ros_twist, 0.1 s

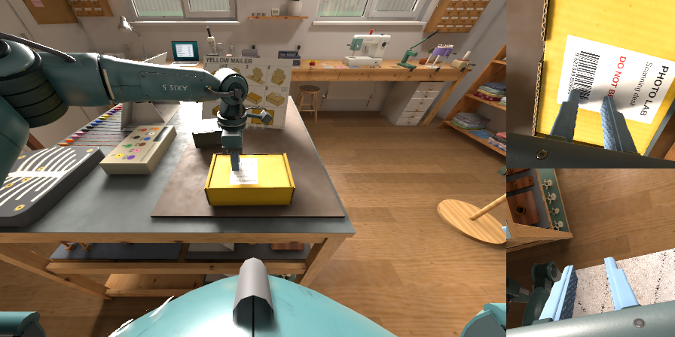R 243 -438 158, 28 0 -96, -1 -100 0, 33. L 491 51 93, 1 1 -100, -100 -2 -1, 26. Base. Head 0 42. Camera 112 0 410, 74 0 -67, 0 -100 0

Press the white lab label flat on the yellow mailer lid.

right_twist: {linear: {x: 0.000, y: 0.000, z: 0.000}, angular: {x: 0.00, y: 0.00, z: 0.00}}
right_gripper: {position: 0.033}
left_twist: {linear: {x: -0.001, y: 0.001, z: 0.060}, angular: {x: 0.00, y: 0.00, z: 0.00}}
left_gripper: {position: 0.026}
cmd_vel: {linear: {x: 0.000, y: 0.000}, angular: {z: 0.00}}
head: {pan: 0.00, tilt: 0.00}
